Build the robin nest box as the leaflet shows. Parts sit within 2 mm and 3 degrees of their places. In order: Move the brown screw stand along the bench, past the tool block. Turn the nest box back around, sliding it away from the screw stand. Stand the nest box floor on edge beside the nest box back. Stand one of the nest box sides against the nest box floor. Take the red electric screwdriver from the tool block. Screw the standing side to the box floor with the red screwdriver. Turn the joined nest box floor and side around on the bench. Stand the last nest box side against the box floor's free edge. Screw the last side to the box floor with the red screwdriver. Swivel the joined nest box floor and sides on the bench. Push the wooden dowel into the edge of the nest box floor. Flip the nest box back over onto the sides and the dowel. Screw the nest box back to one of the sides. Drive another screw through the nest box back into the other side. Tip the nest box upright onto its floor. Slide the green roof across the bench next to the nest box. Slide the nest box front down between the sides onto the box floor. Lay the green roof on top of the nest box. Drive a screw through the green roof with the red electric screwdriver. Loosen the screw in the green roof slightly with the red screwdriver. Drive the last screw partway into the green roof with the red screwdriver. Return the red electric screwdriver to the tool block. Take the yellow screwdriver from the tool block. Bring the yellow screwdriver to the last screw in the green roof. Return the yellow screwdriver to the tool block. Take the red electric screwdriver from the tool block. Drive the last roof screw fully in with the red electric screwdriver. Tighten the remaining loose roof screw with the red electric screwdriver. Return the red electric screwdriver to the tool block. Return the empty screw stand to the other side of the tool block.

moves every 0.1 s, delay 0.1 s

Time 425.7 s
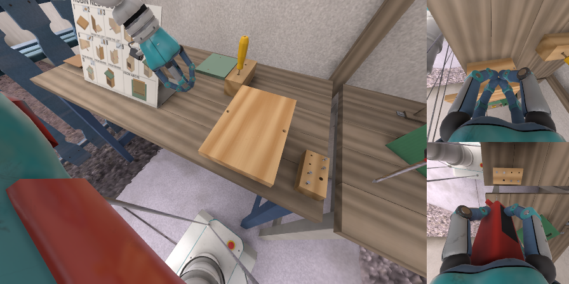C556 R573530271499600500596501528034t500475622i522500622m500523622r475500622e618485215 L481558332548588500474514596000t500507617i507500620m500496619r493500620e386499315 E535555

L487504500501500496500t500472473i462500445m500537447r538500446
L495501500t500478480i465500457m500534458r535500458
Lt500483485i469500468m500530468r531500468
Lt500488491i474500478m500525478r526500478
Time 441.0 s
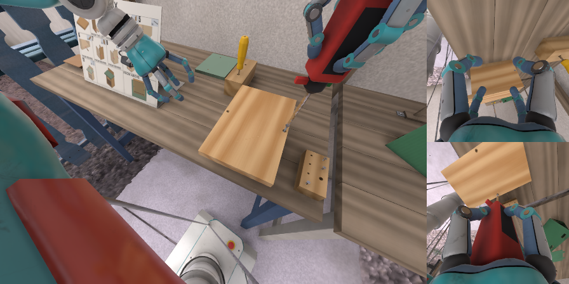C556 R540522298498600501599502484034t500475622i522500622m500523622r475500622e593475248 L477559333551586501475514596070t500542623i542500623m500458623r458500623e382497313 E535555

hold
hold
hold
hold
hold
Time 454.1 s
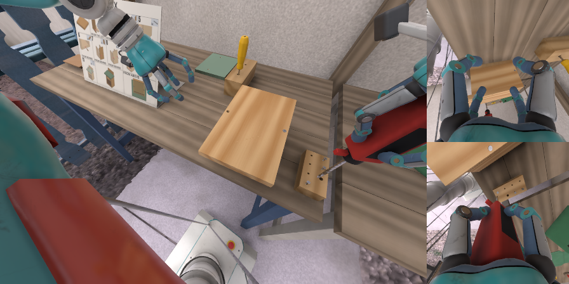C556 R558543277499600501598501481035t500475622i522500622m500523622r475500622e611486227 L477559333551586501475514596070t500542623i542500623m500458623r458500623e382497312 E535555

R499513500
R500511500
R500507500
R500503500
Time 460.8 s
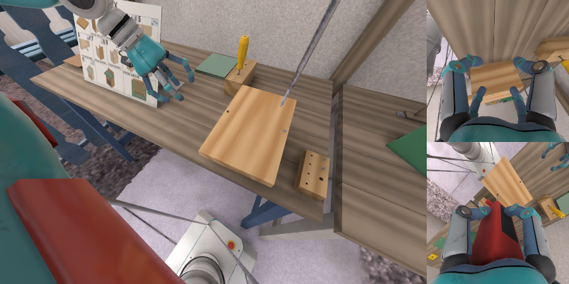C556 R522491291498600501540500592034t500475622i522500622m500523622r475500622e582447253 L477559333551586501475514596070t500542623i542500623m500458623r458500623e382497312 E535555

R486486505
R493492501501500500500
hold
hold
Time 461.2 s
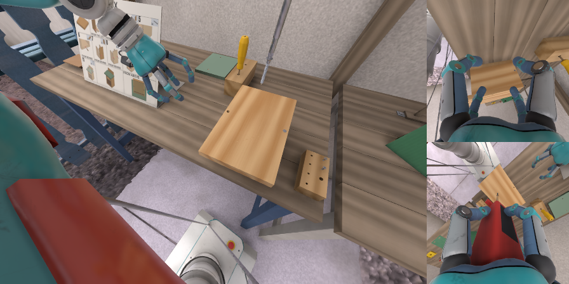C556 R516486293499600500539500592034t500475622i522500622m500523622r475500622e578445255 L477559333551586501475514596070t500542623i542500623m500458623r458500623e382497312 E535555

hold
hold
hold
B499500505
B497500518
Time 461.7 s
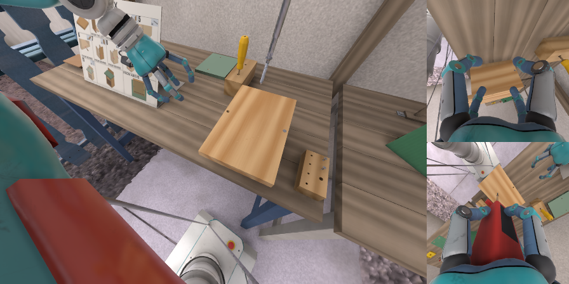C556 R517486293499600501539500592034t500475622i522500622m500523622r475500622e578445255 L477559333551586500475514596070t500542623i542500623m500458623r458500623e382497313 E535555

B494500538
R497497497500499500500 L497498498 B492501553
R497497498 L497498498 B491502557
B492504554
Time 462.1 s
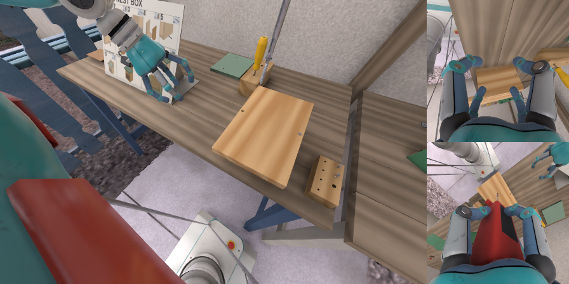C555 R516486293498600501539500592034t500475622i522500622m500523622r475500622e579445254 L477559333551586501475514596070t500542623i542500623m500458623r458500623e384497315 E535555

B494505546
B497506530
hold
R501498499 L502499500
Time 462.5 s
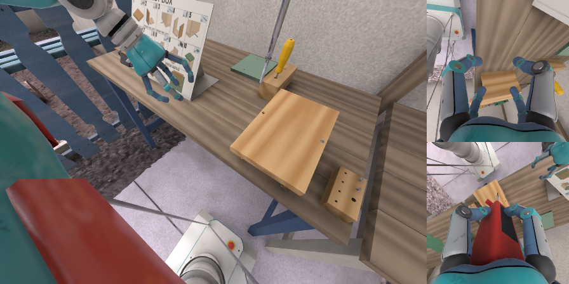C556 R516486293498600500538500592034t500475622i522500622m500523622r475500622e578445255 L477559333551586501475514596070t500542623i542500623m500458623r458500623e382497312 E535555

L501499499
hold
hold
hold
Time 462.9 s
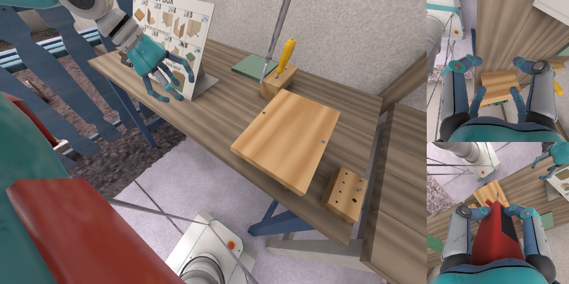C556 R517486293498600501538500592034t500475622i522500622m500523622r475500622e578445255 L477559333551586501475514596070t500542623i542500623m500458623r458500623e382497313 E535555

hold
R503502503500502500500 B500500500
R506508507500505500500
R511516513500508500500
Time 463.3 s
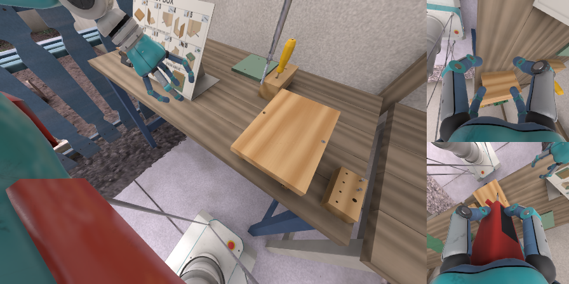C556 R518488294498600500540500591034t500475622i522500622m500523622r475500622e578445255 L477559333551586500475514596070t500542623i542500623m500458623r458500623e382497313 E535555

R516523519500511500500
R521530527499515500500
R523534529499517500500
R522532526500516500500
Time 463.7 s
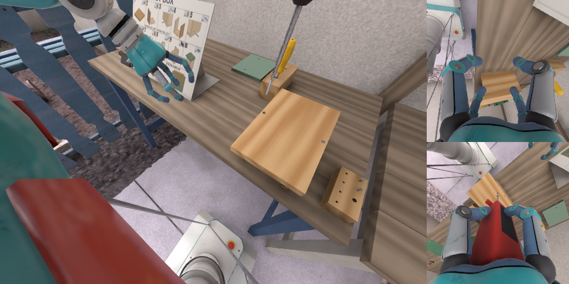C556 R526502305498600499559502581034t500475622i522500622m500523622r475500622e580454255 L477559333551586501475514596070t500542623i542500623m500458623r458500623e382497312 E535555

R518526521501513500500
R513518516500509500500
R508511510500506500500
R503504504
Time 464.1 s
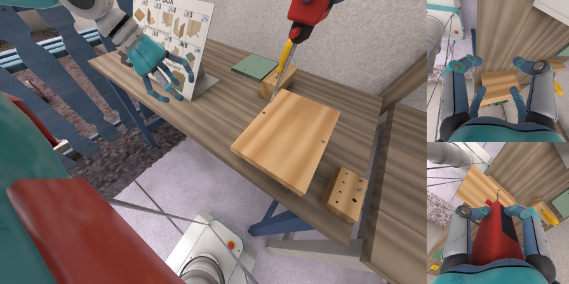C556 R533511312498600499571502571034t500475622i522500622m500523622r475500622e579459256 L477559333551586501475514596070t500542623i542500623m500458623r458500623e382497312 E535555

hold
hold
R500497499
hold
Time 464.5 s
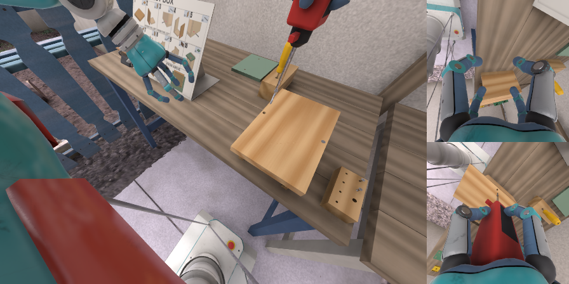C556 R533512312498600500571501570034t500475622i522500622m500523622r475500622e579459256 L477559333551586501475514596070t500542623i542500623m500458623r458500623e382497313 E535555

R499498499
R498500499
R497503498
R496506498
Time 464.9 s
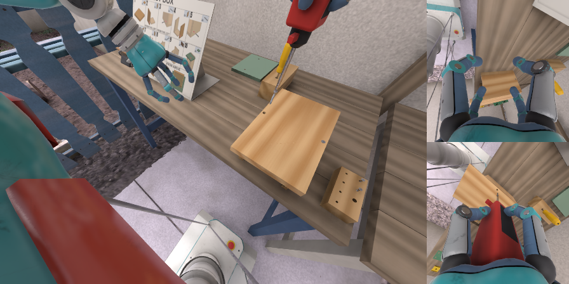C556 R533513312498600500571501570034t500475622i522500622m500523622r475500622e579460256 L477559333551586501475514596070t500542623i542500623m500458623r458500623e382497312 E535555

R495507498500500499500
R496507499
R497505499
R499503499
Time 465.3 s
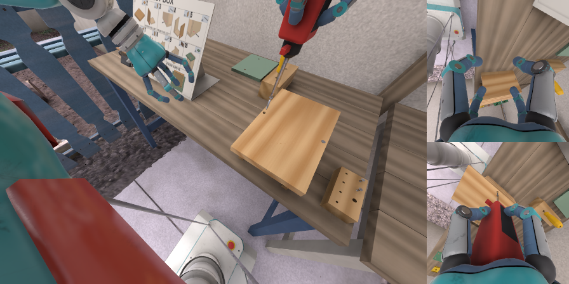C556 R531516312499600500571501570034t500475622i522500622m500523622r475500622e578461256 L477559333551586500475514596070t500542623i542500623m500458623r458500623e382497312 E535555

hold
hold
hold
R499498499
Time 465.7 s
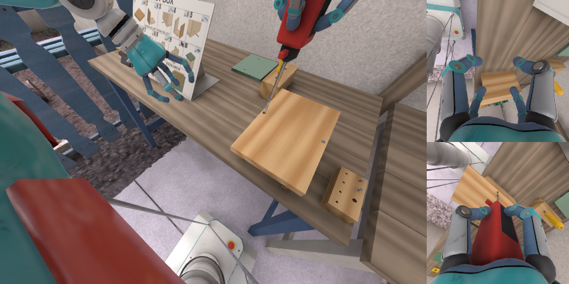C556 R531517312499600500571501570034t500475622i522500622m500523622r475500622e578462256 L477559333551586500475514596070t500542623i542500623m500458623r458500623e382497312 E535555

R499499499
R500501498501500501500
R500502498
R500502499
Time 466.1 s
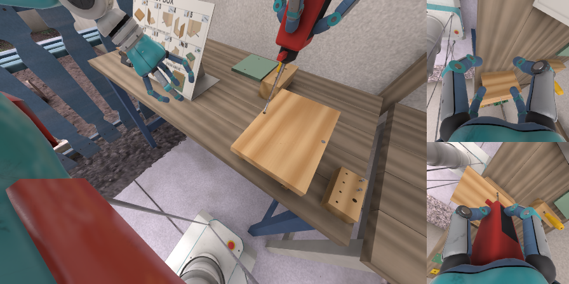C556 R531518312498600501571501570034t500475622i522500622m500523622r475500622e579463256 L477559333551586500475514596070t500542623i542500623m500458623r458500623e382497312 E535555

R499503499
R499503499
R500503499
R500503499
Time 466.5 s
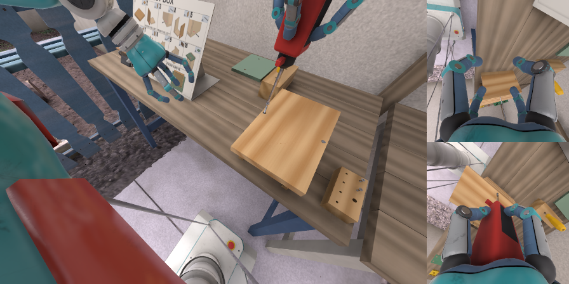C556 R531520312498600501571501570034t500475622i522500622m500523622r475500622e579464256 L477559333551586500475514596070t500542623i542500623m500458623r458500623e382497312 E535555

R500503499
R499503499
R499502499
R500498499
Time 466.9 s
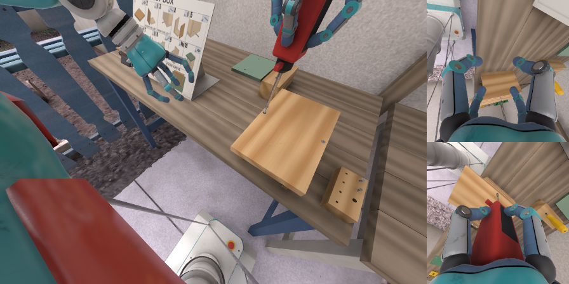C556 R531522312498600501571501570034t500476622i522500622m500523622r474500622e579465256 L477559333551586501475514596070t500542623i542500623m500458623r458500623e382497313 E535555

hold
R500498500
hold
hold
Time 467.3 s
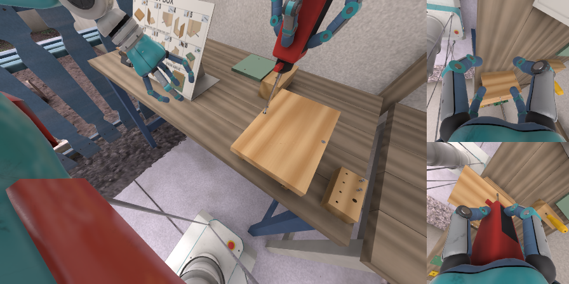C556 R531522312498600501571501570034t500475622i522500622m500523622r475500622e579465256 L477559333551586500475515596070t500542623i542500623m500458623r458500623e382497312 E535555

hold
hold
R500499499
hold
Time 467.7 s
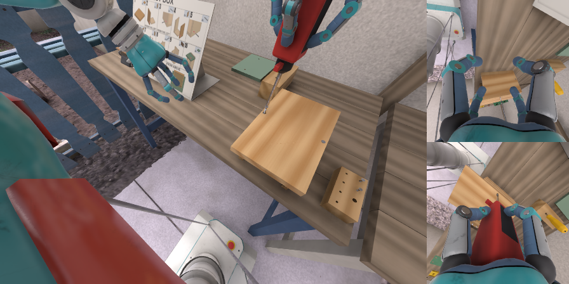C556 R531522312498600501571501570034t500475622i522500622m500523622r475500622e579465256 L477559333551586500475514596070t500542623i542500623m500458623r458500623e382497312 E535555

R500499499
R499499499
hold
hold
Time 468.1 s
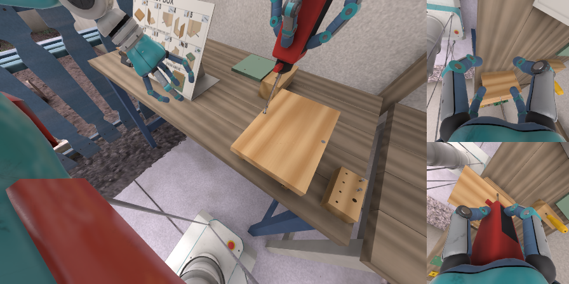C556 R531522312498600501571501570034t500475622i522500622m500523622r475500622e579465256 L477559333551586501475514596070t500542623i542500623m500458623r458500623e382497313 E535555

R500499499
hold
R500501499
R500503499
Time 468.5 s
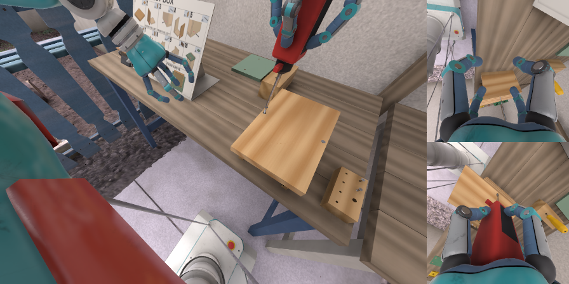C556 R531522312498600501571501570034t500475622i522500622m500523622r475500622e579465256 L477559333551586501475514596070t500542623i542500623m500458623r458500623e382497313 E535555

R500504499
R500505499
hold
R500505500
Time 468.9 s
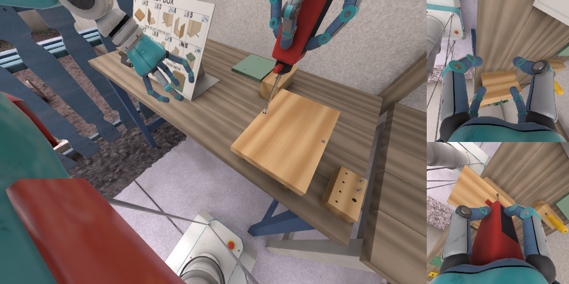C556 R531523312498600501571500571034t500476622i522500622m500523622r474500622e579465256 L477559333551586501475514596070t500542623i542500623m500458623r458500623e382497313 E535555

R499505501499501500500
R499505500
hold
R500505499
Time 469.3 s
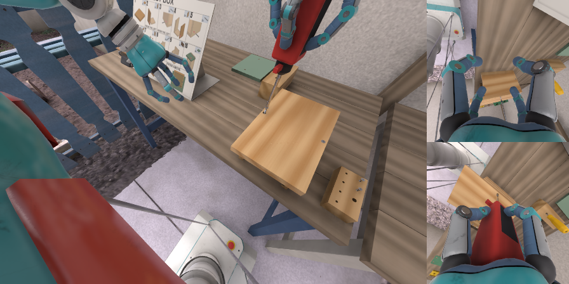C556 R531523312499600500571501570034t500476622i522500622m500523622r474500622e578465256 L477559333551586501475514596070t500542623i542500623m500458623r458500623e382497313 E535555

hold
hold
R499505500
hold
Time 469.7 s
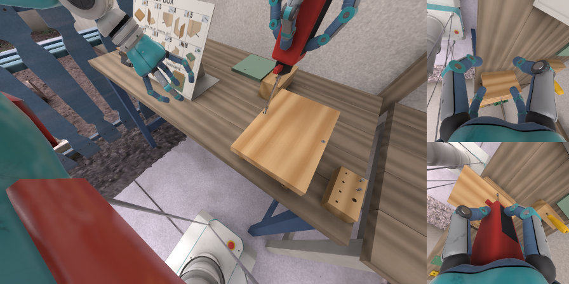C556 R531523312499600500571501570034t500475622i522500622m500523622r474500622e579465256 L477559333551586501475514596070t500542623i542500623m500458623r458500623e382497313 E535555

R499505499
hold
R499507499
R499509500
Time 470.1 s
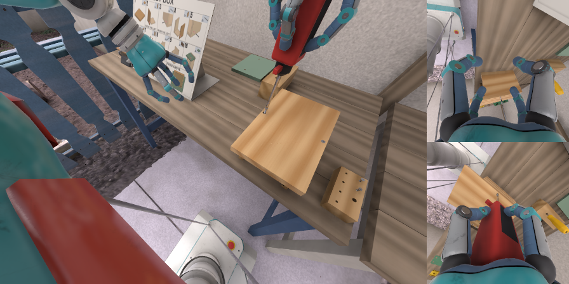C556 R531523312499600500571501570034t500476622i522500622m500523622r474500622e578465256 L477559333551586501475514596070t500542623i542500623m500458623r458500623e382497313 E535555

R499510500
R500511499
hold
R500511500
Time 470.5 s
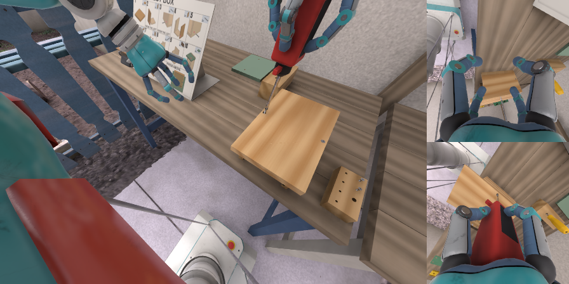C555 R531524312499600501571500570034t500476622i522500622m500523622r474500622e579466257 L477559333551586501475514596070t500542623i542500623m500458623r458500623e382497313 E535555

hold
R499511500
R499511500
R500511499
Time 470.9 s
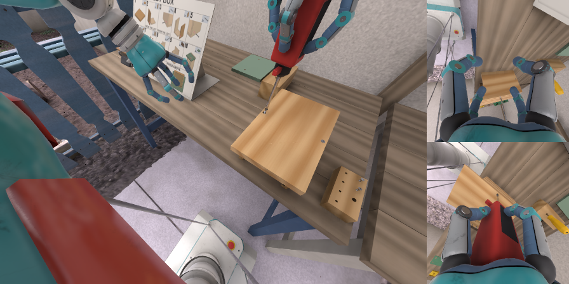C555 R531524313499600500571501570034t500476622i522500622m500523622r474500622e578466257 L477559333551586501475514596070t500542623i542500623m500458623r458500623e382497313 E535555

R500511499
hold
R500511500
R499511500
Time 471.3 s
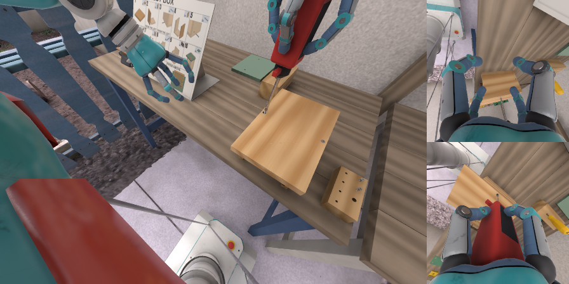C555 R531524312499600501571500570034t500476622i522500622m500523622r474500622e578466257 L477559333551586501475514596070t500542623i542500623m500458623r458500623e382497313 E535555

R499511500
R500512499
hold
hold
